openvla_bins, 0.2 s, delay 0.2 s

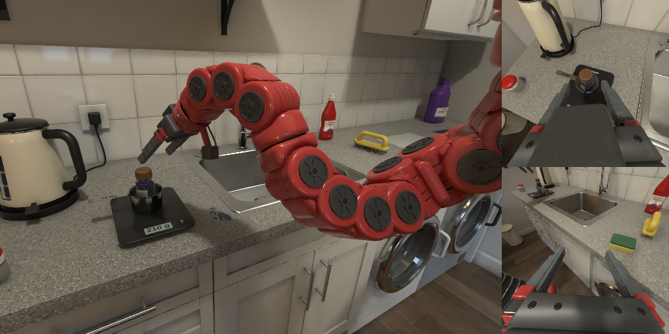R 716 -53 865, -90 28 35, 28 -27 92, 80. L -208 -30 610, -63 44 64, 57 -29 77, 62. Camera 403, 4 -92 -39

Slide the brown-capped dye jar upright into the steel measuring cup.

128 128 128 128 128 128 255 128 128 128 128 128 128 196
